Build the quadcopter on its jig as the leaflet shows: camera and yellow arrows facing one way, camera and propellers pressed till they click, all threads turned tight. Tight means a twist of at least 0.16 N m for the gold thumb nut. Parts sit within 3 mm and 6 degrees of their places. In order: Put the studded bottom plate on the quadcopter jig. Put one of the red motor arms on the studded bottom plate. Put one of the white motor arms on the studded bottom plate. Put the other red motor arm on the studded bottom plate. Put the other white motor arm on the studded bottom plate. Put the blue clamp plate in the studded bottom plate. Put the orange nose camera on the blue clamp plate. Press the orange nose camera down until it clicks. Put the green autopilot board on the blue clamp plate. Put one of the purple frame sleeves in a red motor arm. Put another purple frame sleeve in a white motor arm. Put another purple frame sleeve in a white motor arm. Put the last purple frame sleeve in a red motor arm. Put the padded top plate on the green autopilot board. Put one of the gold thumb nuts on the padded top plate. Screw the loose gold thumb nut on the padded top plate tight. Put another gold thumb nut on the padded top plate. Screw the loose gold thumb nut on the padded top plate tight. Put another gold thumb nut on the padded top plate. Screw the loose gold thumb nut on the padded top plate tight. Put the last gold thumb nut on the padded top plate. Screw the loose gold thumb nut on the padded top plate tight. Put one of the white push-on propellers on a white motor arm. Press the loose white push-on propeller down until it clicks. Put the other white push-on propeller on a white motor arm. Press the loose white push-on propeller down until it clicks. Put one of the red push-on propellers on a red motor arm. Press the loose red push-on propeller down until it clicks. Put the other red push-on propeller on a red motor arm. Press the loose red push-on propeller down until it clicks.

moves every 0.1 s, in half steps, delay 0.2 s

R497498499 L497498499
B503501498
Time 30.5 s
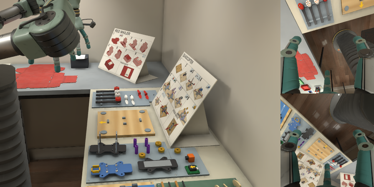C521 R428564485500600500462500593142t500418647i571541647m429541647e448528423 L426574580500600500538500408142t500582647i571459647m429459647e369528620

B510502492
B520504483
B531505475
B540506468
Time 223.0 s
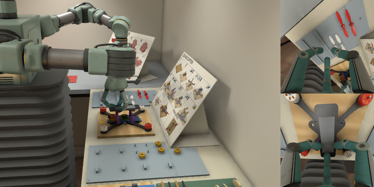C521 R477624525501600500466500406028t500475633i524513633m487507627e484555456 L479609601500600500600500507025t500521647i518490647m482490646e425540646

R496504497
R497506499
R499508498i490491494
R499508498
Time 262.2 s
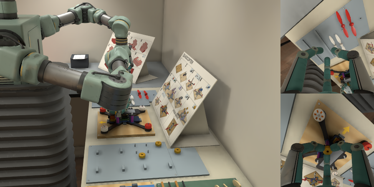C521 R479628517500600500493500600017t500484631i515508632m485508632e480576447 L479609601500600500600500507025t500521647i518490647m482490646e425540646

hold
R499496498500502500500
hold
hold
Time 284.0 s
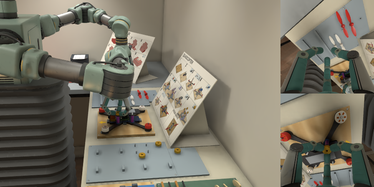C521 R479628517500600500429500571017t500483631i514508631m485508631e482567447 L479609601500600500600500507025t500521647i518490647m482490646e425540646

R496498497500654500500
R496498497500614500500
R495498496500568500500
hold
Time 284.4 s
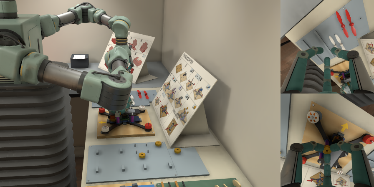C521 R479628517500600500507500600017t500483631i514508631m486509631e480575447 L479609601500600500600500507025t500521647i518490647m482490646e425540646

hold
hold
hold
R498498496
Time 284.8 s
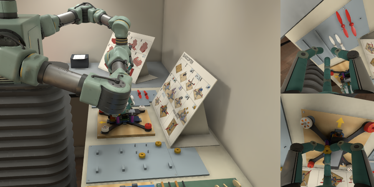C521 R479628517500600500527500596017t500483631i515508631m486509631e479578448 L479609601500600500600500507025t500521647i518490647m482490646e425540646

hold
Ri488493491m510491492
hold
Rt500505497i493496495m506494495
Rt500501499i498499499m501499499
Rt500499500i501501500m499501500
Rt500497500i502501500m498502500
Rt500496500i503501500m497502500
Ri502501500
hold
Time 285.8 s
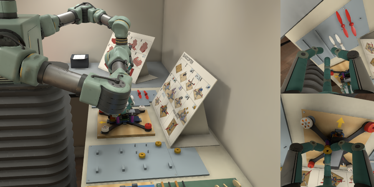C521 R479628517500600500527500596021t500482631i517509632m484510632e479578448 L479609601500600500600500507025t500521647i518490647m482490646e425540646

Rt500499500i501501500m498500500
R497496499500482500500t500499501m498500501
R497496499500436500500t500499501i501501501
R496494497500390500500t500499501i501501501
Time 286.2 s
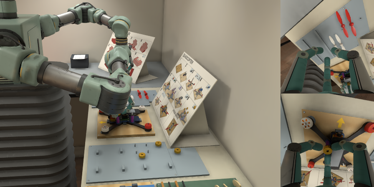C521 R479628517500600500527500596027t500478631i519510632m482511632e479578448 L479609601500600500600500507025t500521647i518490647m482490646e425540646

R496496497500356500500
R498496496500344500500
R498498496500340500500
R499498498500338500500
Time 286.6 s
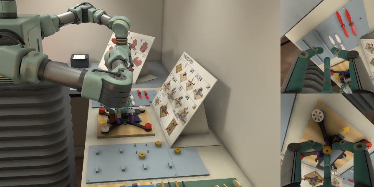C521 R479628517500600500472500596029t500477632i520511633m481511632e480574447 L479609601500600500600500507025t500521647i518490647m482490646e425540646

R497498499500338500500
R497496499500338500500
R498496496500338500500
R498496496500338500500
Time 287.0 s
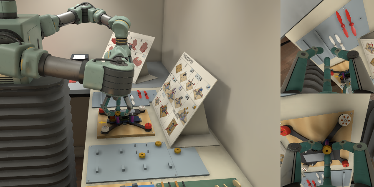C521 R479628517500600500409500541029t500477632i520511633m481511632e482565447 L479609601500600500600500507025t500521647i518490647m482490646e425540646

R498498496500338500500
R499498498500338500500
R499498498500338500500
R499498498500338500500
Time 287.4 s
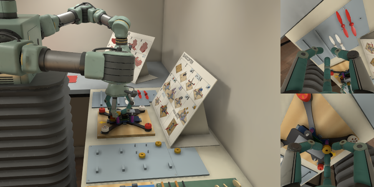C521 R479628517500600500410500456029t500477632i520511633m481511632e483556448 L479609601500600500600500507025t500521647i518490647m482490646e425540646

R497496499500338500500
R497496499500338500500
R499496498500338500500
R498498496500338500500
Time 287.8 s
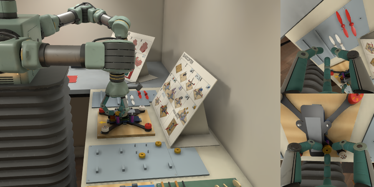C521 R479628517500600500475500403029t500477632i520511633m481511632e483549450 L479609601500600500600500507025t500521647i518490647m482490646e425540646

R498498496500336500500
R498498496500354500500
R498498496500400500500
hold
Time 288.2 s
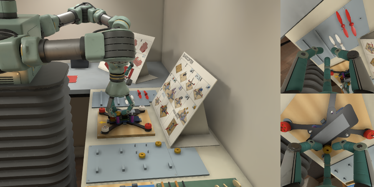C521 R479628517500600500558500419029t500477632i520511633m481511632e483542452 L479609601500600500600500507025t500521647i518490647m482490646e425540646

hold
hold
R497498499500498500500
hold
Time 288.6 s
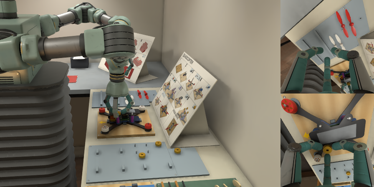C521 R479628517500600500581500442029t500477632i520511633m481511632e483539453 L479609601500600500600500507025t500521647i518490647m482490646e425540646

hold
Rt500503500i498499500m502499500
Rt500511500i490495500m509494500
Rt500507500i494497500m506496500
Rt500503498i495497497m504497497
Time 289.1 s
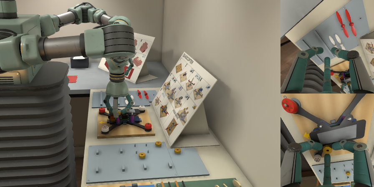C521 R479628517500600500582500443028t500478632i519511633m481511632e483539453 L479609601500600500600500507025t500521647i518490647m482490646e425540646

R498498496t500504495i491495492m508496493
Rt500506494i489493490m510495491
R498496496502504499500t500505496i491495493m508496494
R498494496502540499500m507496495
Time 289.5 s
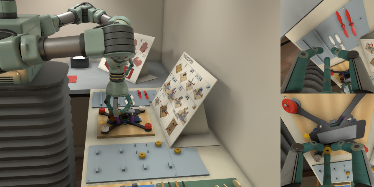C521 R479628517500600500582500442018t500483632i516509632m485508632e483539453 L479609601500600500600500507025t500521647i518490647m482490646e425540646

R496494497502586499500
R496494497500630500500
R498496496500652500500t500506496i489496493m508495494
R498496496500660500500t500508496i487496492m508494494
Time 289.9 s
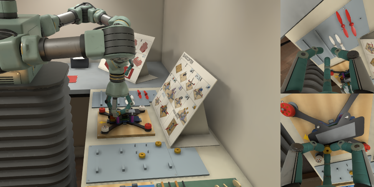C521 R479628517500600500572500431018t500483631i516507632m486508631e483541453 L479609601500600500600500507025t500521647i518490647m482490646e425540646

R500496496500662500500t500509495i486495491m509493493
R501496497500664500500
R500496496500662500500i485496491
R500496496500638500500t500509494m508492493
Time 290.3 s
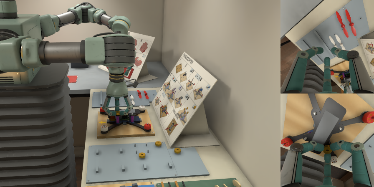C521 R478628517500600500498500400018t500483631i516507632m487509631e483546451 L479609601500600500600500507025t500521647i518490647m482490646e425540646

R500496496500606500500
R499498498500478500500i487498492m508489492
hold
R497498499i488500492m509487491
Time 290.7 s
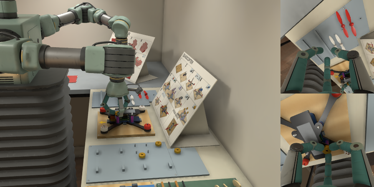C521 R479628517500600500429500429018t500482632i515505631m487511631e483552449 L479609601500600500600500507025t500521647i518490647m482490646e425540646

hold
Ri490497493
Rt500507495i494498496m509490492
R496498497500504500500t500507496i495499497m508490493
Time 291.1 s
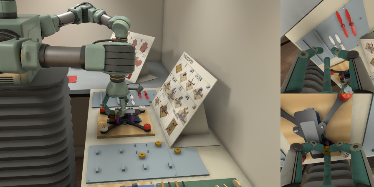C521 R479628517500600500447500415017t500483632i512507630m484510632e483550449 L479609601500600500600500507025t500521647i518490647m482490646e425540646

R496498497500522500500i494498497m509490493
R496498497500542500500t500508495
R496498497500556500500
R496498497502562499500t500509494i492498495m510488491
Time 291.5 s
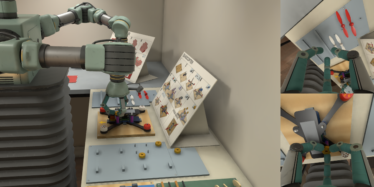C521 R479628517499600500445500416017t500482632i512507630m484509632e483550449 L479609601500600500600500507025t500521647i518490647m482490646e425540646

R498498496500564500500t500510493i490497494m511487489
R498498496500562500500t500512492i488497493m512485488
R498498496500552500500i487498493
R499498498500540500500i487499493
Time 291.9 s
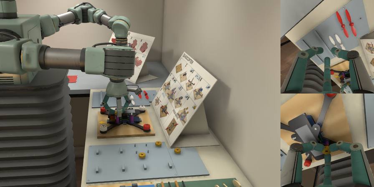C521 R478628517500600500423500437017t500482631i514505630m485510632e483553449 L479609601500600500600500507025t500521647i518490647m482490646e425540646

R499498498502530499500m512484488
R501498497500524500500
R501498497500524500500
R501498497500522500500i487500493m511483487
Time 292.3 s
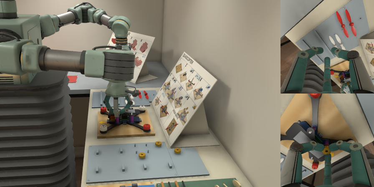C521 R478628517499600500410500457017t500483631i514505630m485511632e483555448 L479609601500600500600500507025t500521647i518490647m482490646e425540646

R501498497500524500500
R499498498502522499500
R501498497501522497500
R501498497499522498500i488500494m511482487
